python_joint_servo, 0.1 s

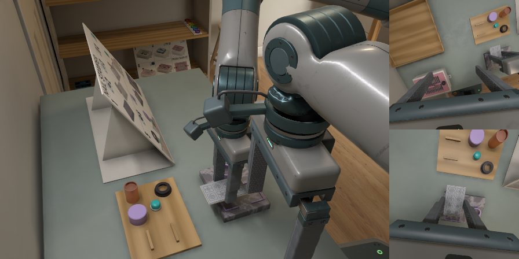R joints 105 25 -119 103 -82 66 -117, 596 -114 80, 1 -1 -100, 16 -99 1, 55. L joints 101 29 -85 98 -79 99 -110, 601 116 261, 0 0 -100, 0 -100 0, 128. Torso joints 669. Camera 760 378 658, -15 -76 -63, -98 19 0
right.servo_j([1.836, 0.442, -2.071, 1.790, -1.424, 1.151, -2.046])
right.gripper.move(0.055)
left.servo_j([1.769, 0.504, -1.483, 1.706, -1.376, 1.724, -1.918])
left.gripper.move(0.128)
torso.move(0.669)

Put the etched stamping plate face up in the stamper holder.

right.servo_j([1.849, 0.488, -2.103, 1.925, -1.471, 1.123, -1.956])
right.gripper.move(0.052)
left.servo_j([1.769, 0.503, -1.484, 1.705, -1.377, 1.724, -1.919])
